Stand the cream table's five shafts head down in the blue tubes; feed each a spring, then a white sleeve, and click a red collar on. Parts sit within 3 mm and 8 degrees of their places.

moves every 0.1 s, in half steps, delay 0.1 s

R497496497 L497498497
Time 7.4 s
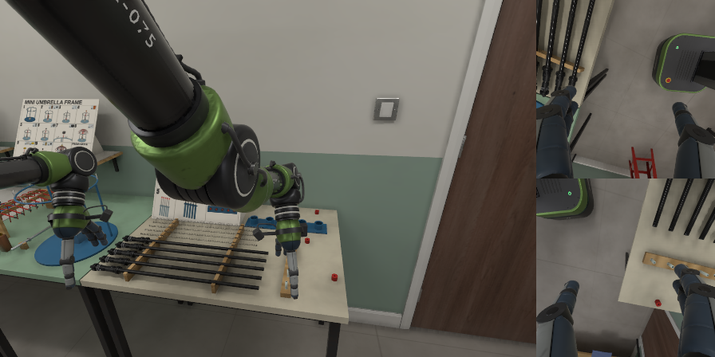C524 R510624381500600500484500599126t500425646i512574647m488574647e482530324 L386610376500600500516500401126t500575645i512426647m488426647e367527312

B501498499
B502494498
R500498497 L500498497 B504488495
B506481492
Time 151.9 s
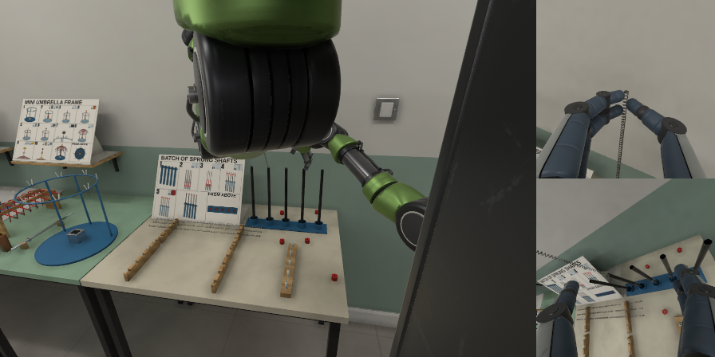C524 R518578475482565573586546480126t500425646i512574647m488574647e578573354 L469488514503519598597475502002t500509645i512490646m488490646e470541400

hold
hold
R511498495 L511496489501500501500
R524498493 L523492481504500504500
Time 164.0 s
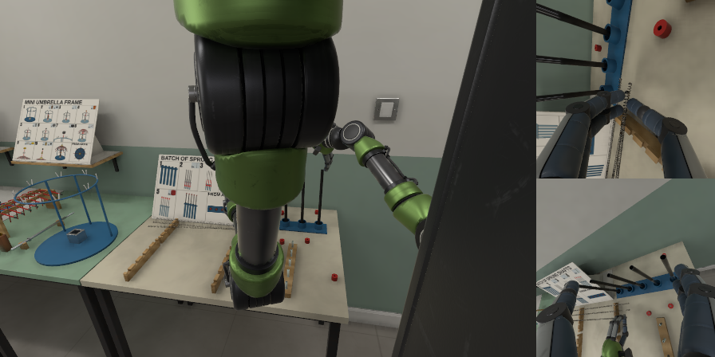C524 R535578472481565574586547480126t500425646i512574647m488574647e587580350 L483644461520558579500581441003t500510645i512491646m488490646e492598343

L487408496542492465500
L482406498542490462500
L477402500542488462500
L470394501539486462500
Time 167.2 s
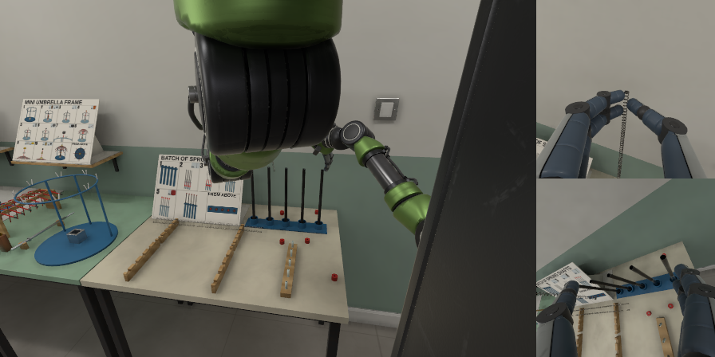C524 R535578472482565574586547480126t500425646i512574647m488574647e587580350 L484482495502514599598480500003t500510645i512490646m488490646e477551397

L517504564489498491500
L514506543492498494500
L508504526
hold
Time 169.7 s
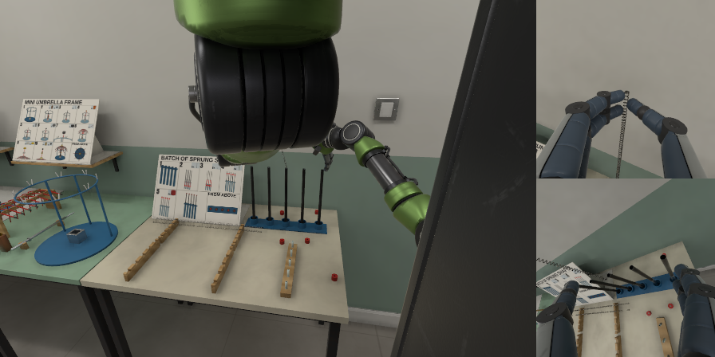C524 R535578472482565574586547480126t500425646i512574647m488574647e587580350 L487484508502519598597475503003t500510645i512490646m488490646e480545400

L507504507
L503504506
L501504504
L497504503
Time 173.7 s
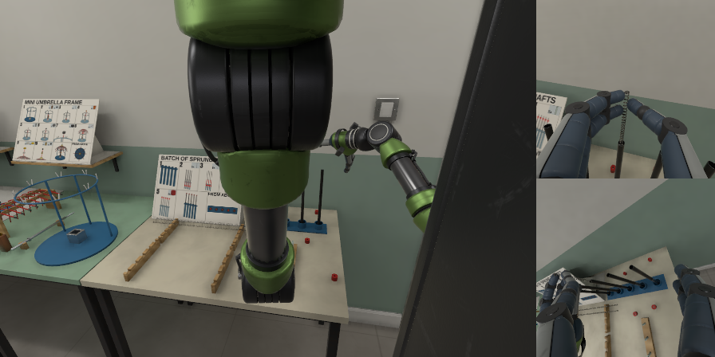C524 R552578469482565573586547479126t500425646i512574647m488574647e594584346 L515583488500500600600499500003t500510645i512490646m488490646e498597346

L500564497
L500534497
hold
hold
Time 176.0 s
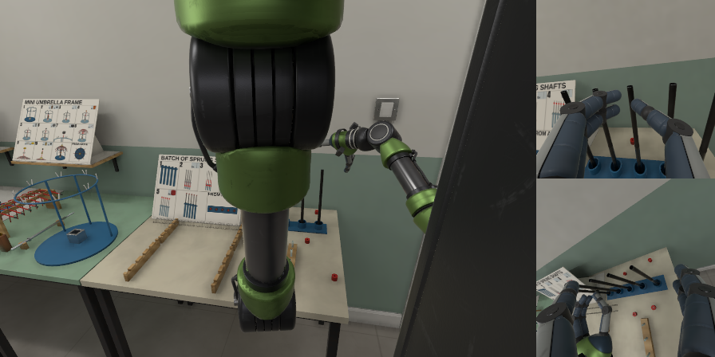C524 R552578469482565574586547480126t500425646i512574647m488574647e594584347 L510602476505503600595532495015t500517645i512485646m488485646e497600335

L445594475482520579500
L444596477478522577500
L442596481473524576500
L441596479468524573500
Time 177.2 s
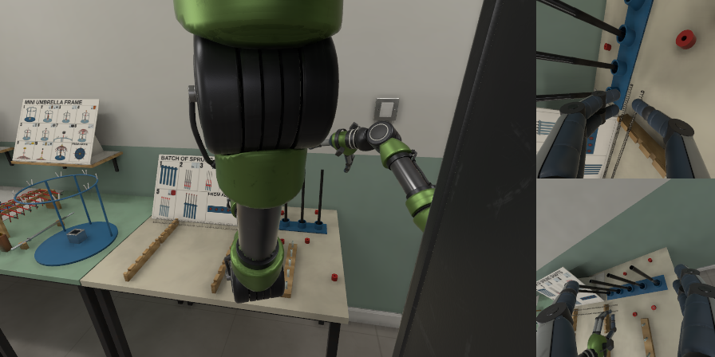C524 R552578469482565574586547480126t500425646i512574647m488574647e594584347 L485648465514567573497574432016t500517645i512484647m488484646e493595353

L503536517
L504524516494504506500
L504514510
hold
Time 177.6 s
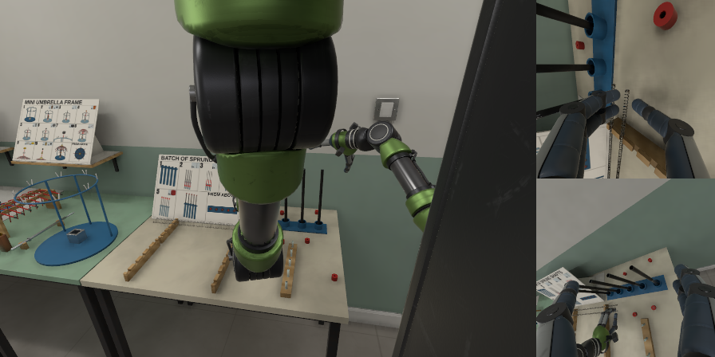C524 R552578469482565574586547480126t500425646i512574647m488574647e594584346 L485655468512574566487567427016t500517645i512484647m488484646e493592359

hold
L501498499
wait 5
L500496497500498500500
hold
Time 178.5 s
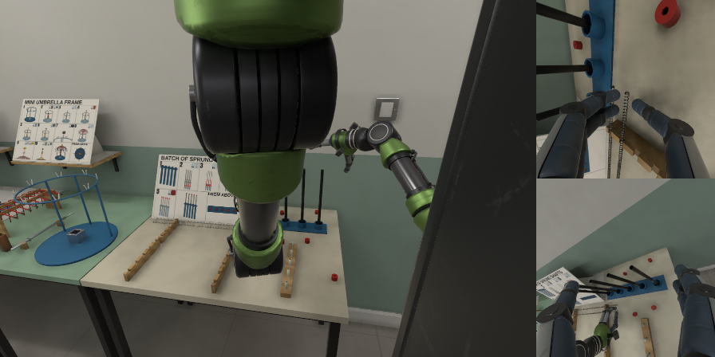C524 R552578469482565574586547480126t500425646i512574647m488574647e594584346 L485655469512574566487567427016t500517645i512484647m488484646e493592359

hold
L500498497
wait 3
Lt500498501i500503500m500502501
Lt500497500i500504499m500503500
Lt500497500i500504499
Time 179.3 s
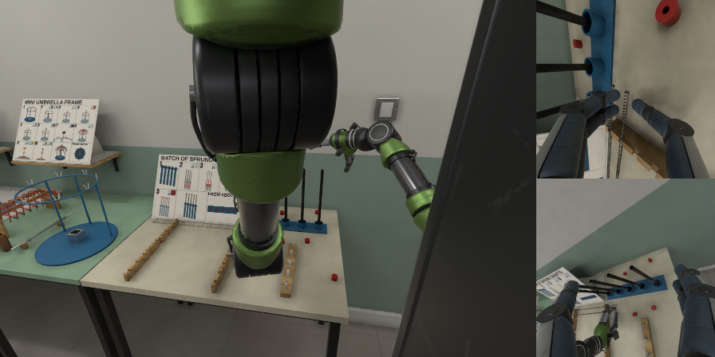C524 R552578469482565574586547480126t500425646i512574647m488574647e594584346 L485655468511574566488567427014t500517646i512485647m488485647e493592359

Lt500495499i500504499m500504499
Li500504499m500504499
Lt500496499i500504499m500504499
Lt500496499i500504499m500504499
Li500504499m500504499
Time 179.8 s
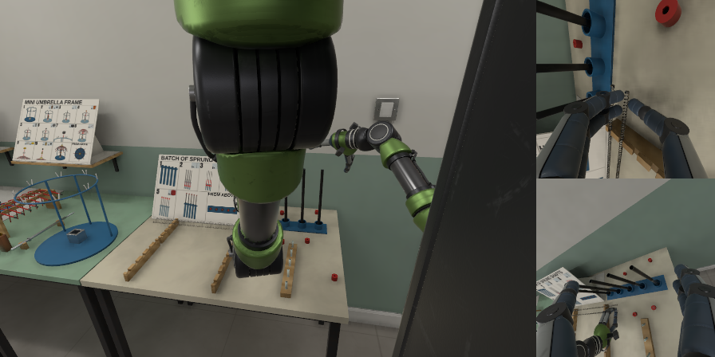C524 R552578469482565574586547480126t500425646i512574647m488574647e594584346 L485655468511574566488567427005t500512645i512490646m488490646e493592359

Lt500496500i500504499m500504499
Li500504499m500504499
Li500505498m500505498
Lt500494498
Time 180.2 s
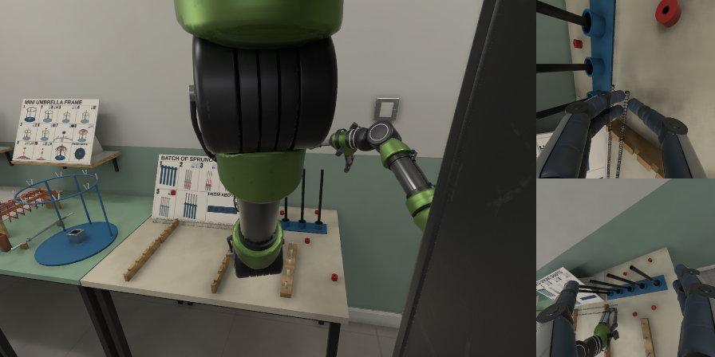C524 R552578469482565574586547480126t500425646i512574647m488574647e594584346 L485655468511574566488567427003t500511646i512491646m488491646e493592359

Lt500493497i500505498m500505498
hold
L500494497501500499500
L500486497507500496500t500495498
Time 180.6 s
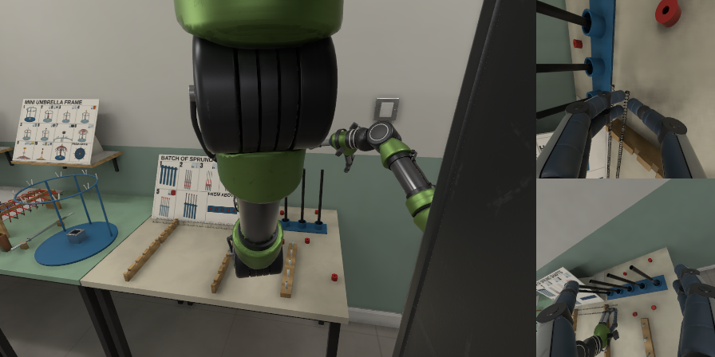C524 R552578469482565574586547480126t500425646i512574647m488574647e594584346 L485655468511574566488567427003t500511646i512491646m488491646e493592359

L500472497514500489500
L499456496523498483500
R501498496 L497438494533496476500
L494424494539496471500
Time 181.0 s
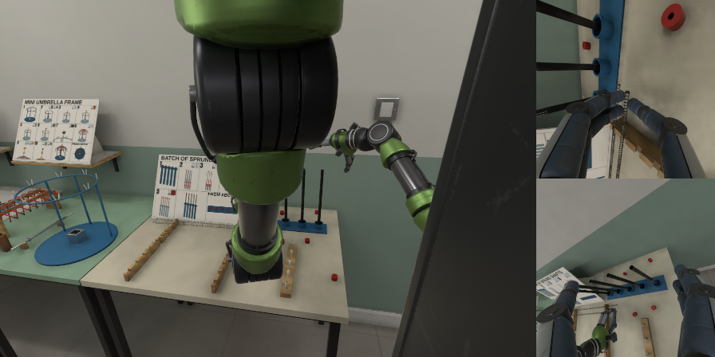C524 R552578469482565574586547480126t500425646i512574647m488574647e595584346 L485650468516568572493573433003t500511646i512491646m488491646e492594353

L493414496543494467500
L489408497544494465500
L483406497543492464500
L477402500542490462500
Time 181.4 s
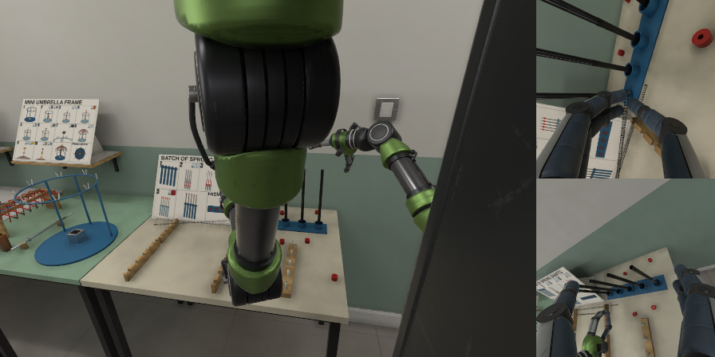C524 R552578469482565574586547480126t500425646i512574647m488574647e595584346 L484637468523546586510587451003t500511646i512491646m488491646e491598344

L472396500540486461500
L466388502537486461500
L458380502535484458500
L448370506532484458500
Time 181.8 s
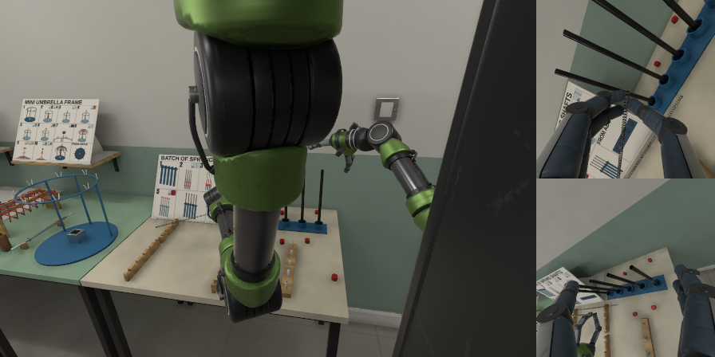C524 R552578469482565574586547480126t500425646i512574647m488574647e595584346 L479619469524521595532590472003t500511646i512491646m488491646e489599340

L440364508526484455500
L435360508520484455500
L436354506515488458500
L445350503508490462500
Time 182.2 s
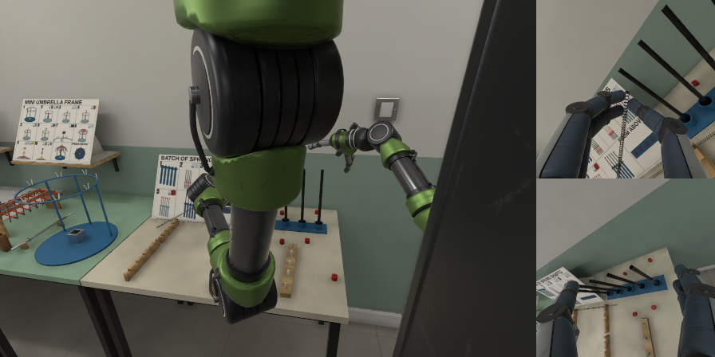C524 R552578469482565574586547480126t500425646i512574647m488574647e595584346 L469597471517502598556582488003t500511646i512491646m488491646e485598342

L459342501503494463500
L476338498500496466500
L492338497498498466500
L506338497498498466500
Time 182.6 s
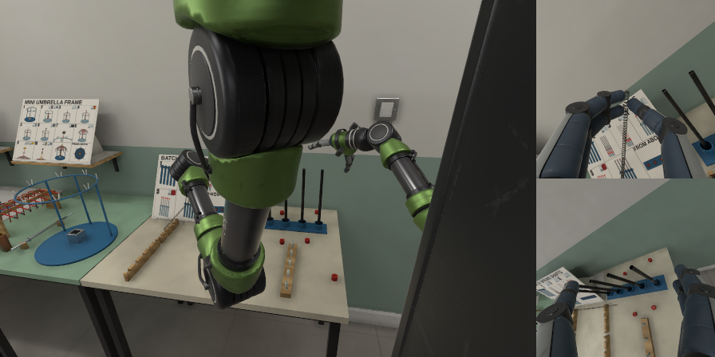C524 R552578469482565574586547480126t500425646i512574647m488574647e595584346 L462571472513498599572568492003t500511646i512491646m488492645e480594349

L521340499496498465500
L537342501498496463500
L552344502496496462500
L562346504496496459500
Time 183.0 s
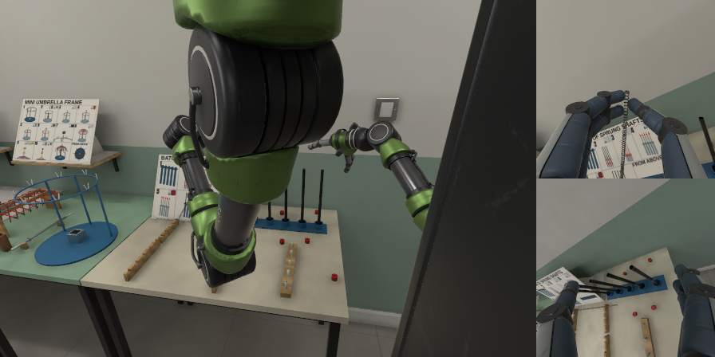C524 R552578469482565574586547480126t500425646i512574647m488574647e595584346 L465545472511497599585552492003t500511646i512491646m488492645e476589359

L571346504495496457500
L573348504495494457500
L575348505495494457500
L575350505496494456500
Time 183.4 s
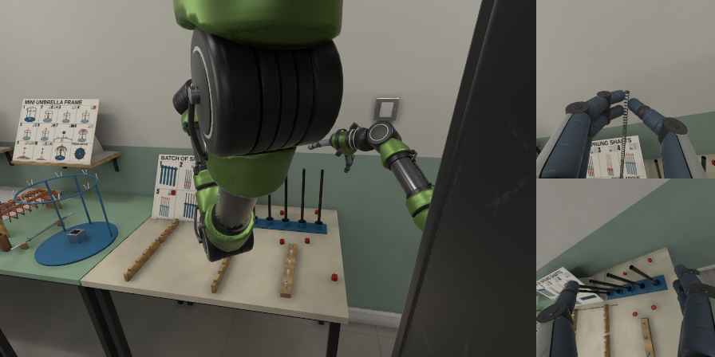C524 R552578469482565574586547480126t500425646i512574647m488574647e595584346 L476521473507499600595530494003t500511646i512491646m488492645e476582370

L575354508496496456500
L573360512495496457500
L572372522492496460500
L566388536491494462500
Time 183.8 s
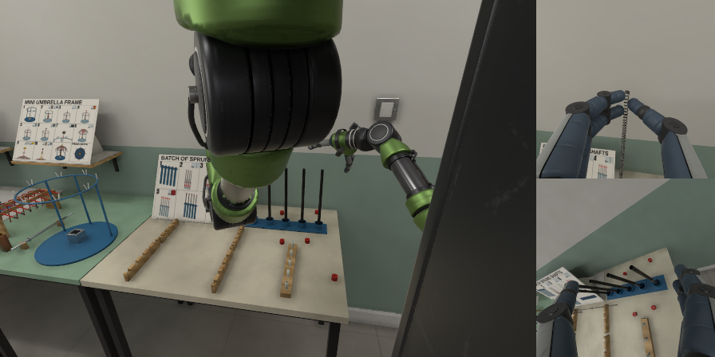C524 R552578469482565574586547480126t500425646i512574647m488574647e595584346 L487497476504501600600506496003t500511646i512491646m488491645e479570384

L563410553488494464500
L557434570485496470500
L548458581483496474500
L540478587482496479500
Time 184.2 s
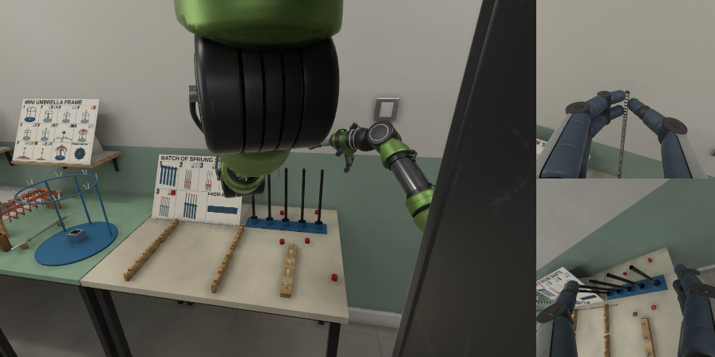C524 R552578469482565574586547480126t500425646i512574647m488574647e595584346 L497483485502508600599487499003t500511646i512491646m488491646e485558395

L531492581483498483500
L523500570487498487500
L516504551492500491500
L511504534494500494500
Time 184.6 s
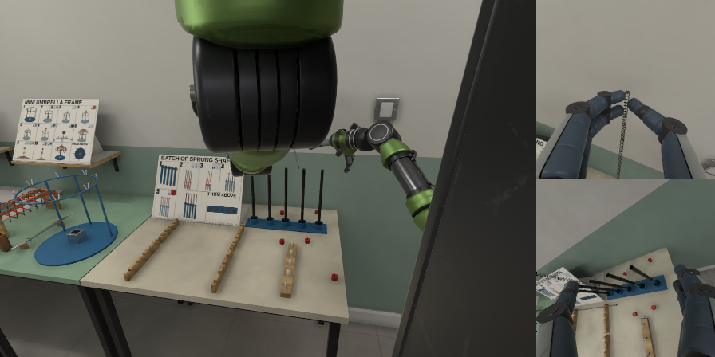C524 R552578469482565574586547480126t500425646i512574647m488574647e594584346 L502482499502518598597477502003t500511646i512491646m488491646e489550400

hold
L506500506
L503498500
hold
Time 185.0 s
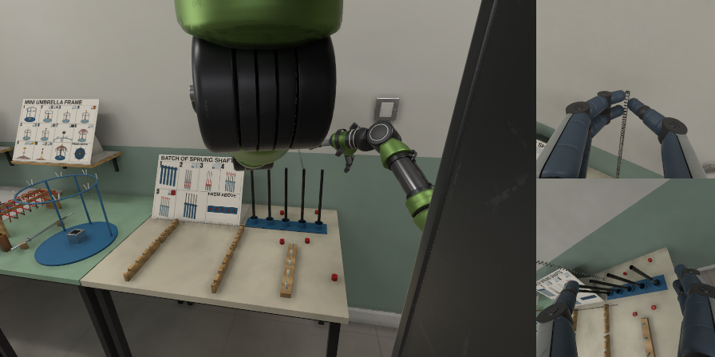C524 R552578469482565574586547480126t500425646i512574647m488574647e594584346 L503483503502520598597475503003t500511646i512491646m488491646e489549400

hold
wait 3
L504498496
L506500497
L508500500
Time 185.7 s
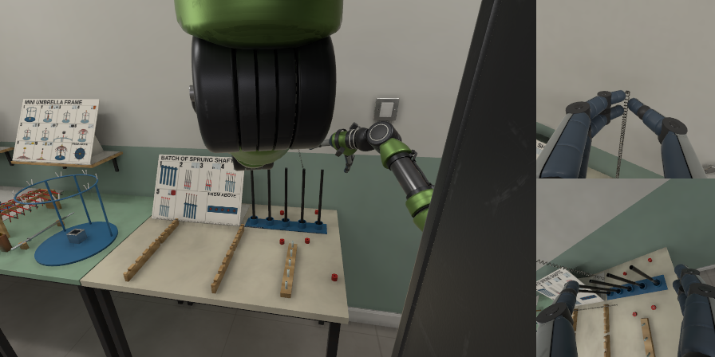C524 R552578469482565574586547480126t500425646i512574647m488574647e595584346 L503483503502519598597475503003t500511646i512491646m488491646e490549400

L511502503
L513502504
L513502504
L508504503
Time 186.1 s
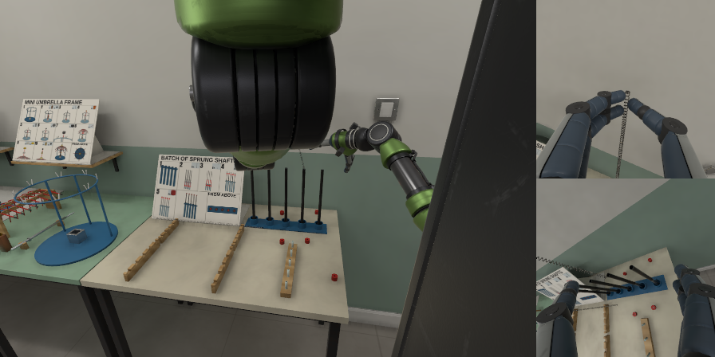C524 R552578469482565574586547480126t500425646i512574647m488574647e595584346 L504484504502519598597475503003t500511646i512491646m488491646e491549400

L504504501
L501504501
L499504501
L497504500
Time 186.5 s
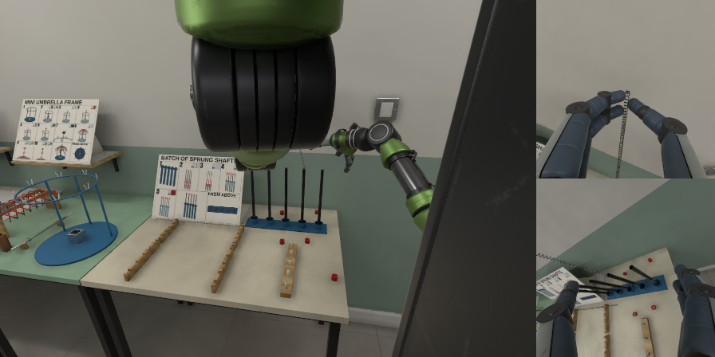C524 R552578469482565574586547480126t500425646i512574647m488574647e595584346 L505485505502519598597475503003t500511646i512491646m488491646e491549400

L497504500
L497504500
L497506500
L499506499
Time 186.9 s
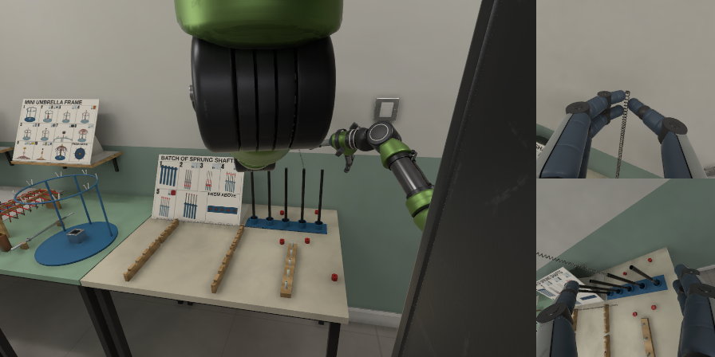C524 R552578469482565574586547480126t500425646i512574647m488574647e595584346 L504486505502519598597475503003t500511646i512491646m488491646e490550400

L501504496
L504502496
L504500496
hold
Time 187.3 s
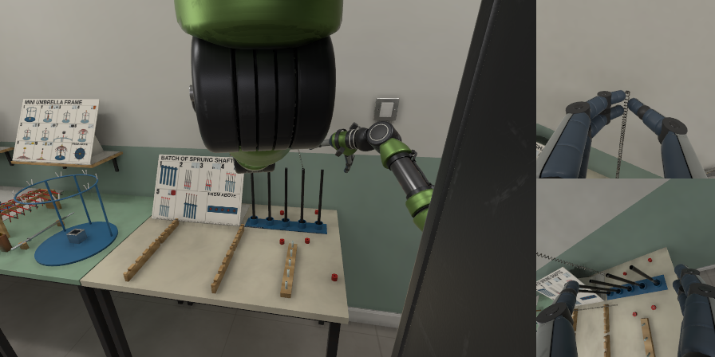C524 R552578469482565574586547480126t500425646i512574647m488574647e595584346 L504487505502519598597475503003t500511646i512491646m488491646e490550400

hold
R510498496 L511496489501500501500
R524498493 L523492481503500506500
R544498491 L547488462508500511500
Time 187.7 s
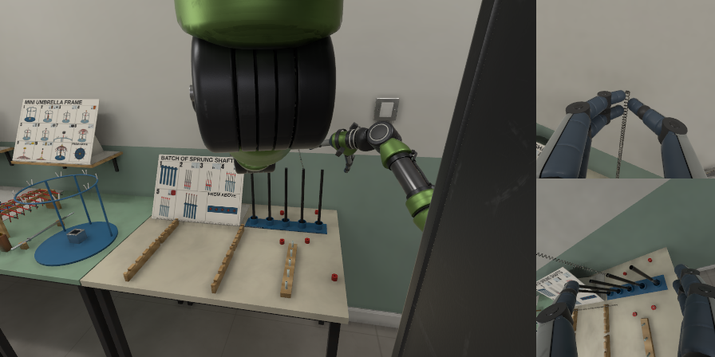C524 R553578469482565574586547480126t500425646i512574647m488574647e595584346 L504487505502519598597476503003t500511646i512491646m488491646e491551399

R561498488 L570482449511500517500
R571498487 L589484436515500521500
R572498485 L596488429517500523500
R561498485 L594502428517500523500
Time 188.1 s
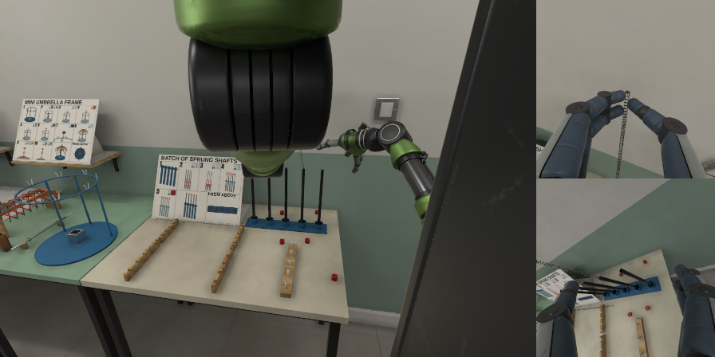C524 R562578467482565574586547480126t500425646i512574647m488574647e599586344 L515485497501513599599485501003t500511646i512491646m488491646e499556397

R547498488 L586516433515500521500
R527496493 L570544446514500517500
L551570461510500513500
L533600474
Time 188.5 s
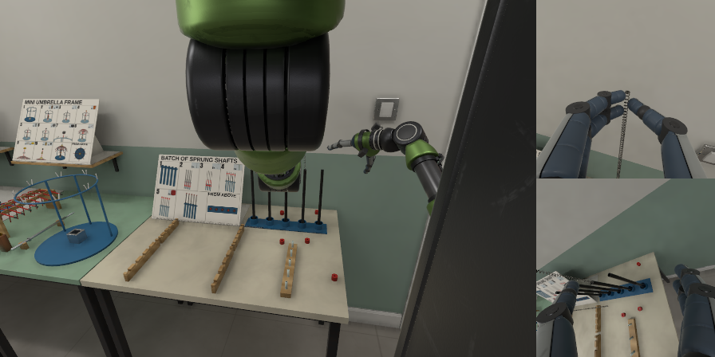C524 R569578466482565574586547480126t500425646i512574647m488574647e602587343 L529489487500504600600496500003t500511646i512491646m488491646e507565390

L520622483504500504500
L510636490
L504642493501500501500
L501644496
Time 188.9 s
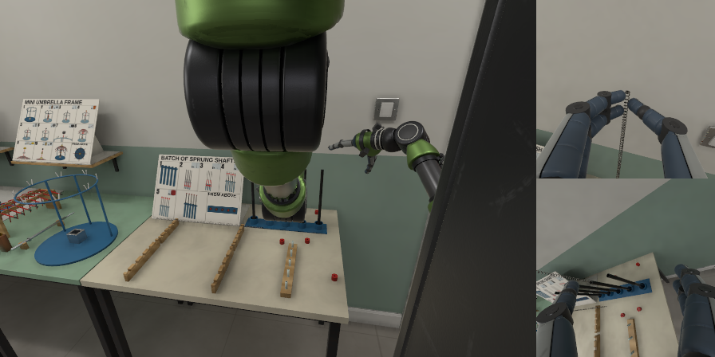C524 R569578466482565574586547480126t500425646i512574647m488574647e602587343 L532509485500502600600499500003t500511646i512491646m488491646e507579377

L500646497
L500646497
L500646497
L500646497
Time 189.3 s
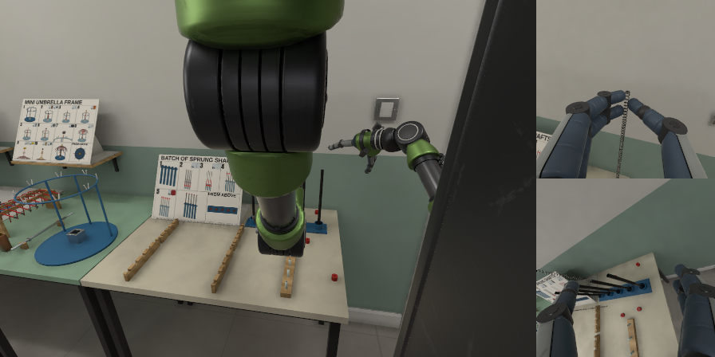C524 R569578466482565574586547480126t500425646i512574647m488574647e602587343 L532533485500502600600499500003t500511646i512491646m488491646e505590363

L501644496
L500646494
L500646494
L499646496
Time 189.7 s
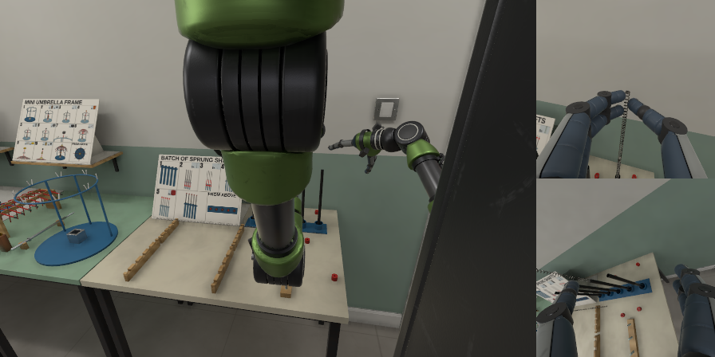C524 R569578466482565574586547480126t500425646i512574647m488574647e602587343 L532557485500502600600499500003t500511646i512491646m488491646e504595351

L500644497
L500634497
L500622497
L500594497
